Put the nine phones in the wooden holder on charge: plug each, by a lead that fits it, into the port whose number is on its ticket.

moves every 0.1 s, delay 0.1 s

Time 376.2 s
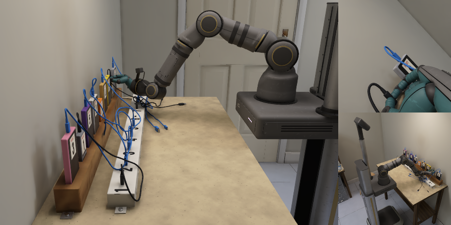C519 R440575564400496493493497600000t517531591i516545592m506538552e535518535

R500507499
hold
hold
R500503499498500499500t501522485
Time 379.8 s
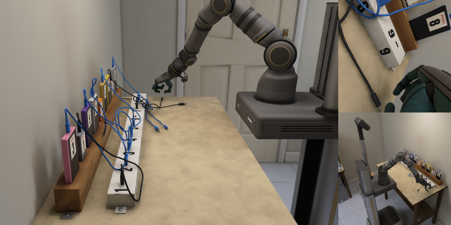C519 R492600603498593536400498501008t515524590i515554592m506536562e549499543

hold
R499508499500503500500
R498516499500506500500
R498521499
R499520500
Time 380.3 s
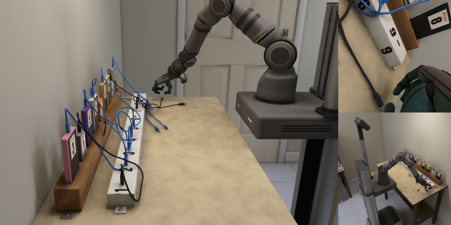C519 R492602603499593536400498504008t515524590i515554592m506536562e548501543

R500515500
R500511500
hold
hold
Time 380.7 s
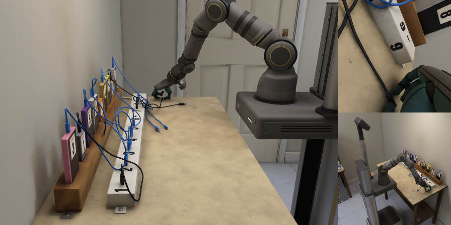C519 R492608603500593536400498507008t515524590i515554592m506536562e545505543

Rt500500501
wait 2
Rt500504501i500496501
hold
Ri500495500
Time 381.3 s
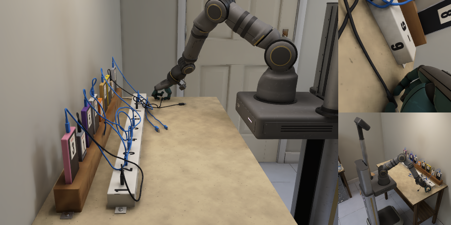C519 R492608603500593536400497506005t514527591i515552592m506536562e544505543

Ri501495500
Rt501502500i501495500
Rt500499500i500495500
Rt500496500i500498500
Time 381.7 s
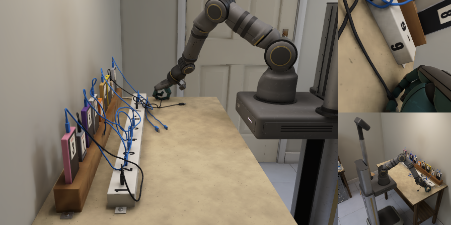C519 R492608603500593536400497506001t514529590i516548591m506536562e544505543

Rt500501499i500499499
Rt501505498i501497498m500500498
Rt501508497i501494497m500500497
hold
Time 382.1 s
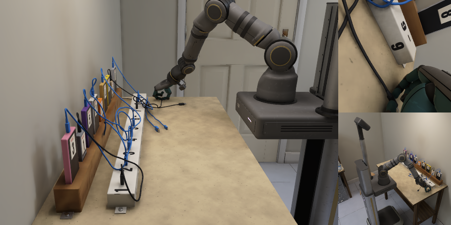C519 R492608603500593536400497507000t514529589i516547590m506536561e544505543

Rm500500497
Ri501493497m500500497
Rt501507497
Rm500500497
hold
R501499499t502508496i502492496m500500497
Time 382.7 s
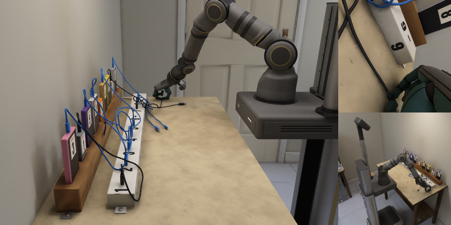C519 R492608603500593536400497506000t514529590i516546591m506536556e544505543

R501486495t502510495i502491495
R501470488m500501498e514476488
R502461477t501509497i500492496
R505463467t501505498i499495497
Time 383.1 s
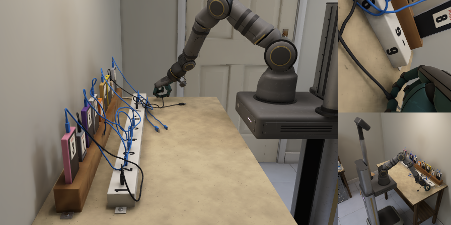C519 R492603600500593536400498506000t514530589i518546591m506537553e546502541

R507469459t501505498i498493496
R508472455t502506497i498493495
R509474452t502508497i500491495
R509476454t502509496i501491494
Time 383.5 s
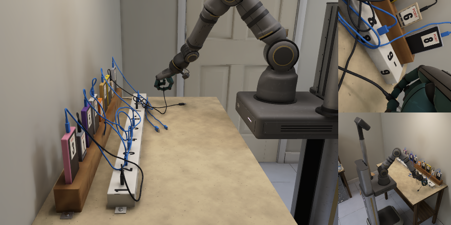C519 R495592587500593536400497506000t514530590i517546591m506537553e554491533

R506484467i500490494
R503492482t502509496
Rt502508497i499492495
Rt502504498i501495496
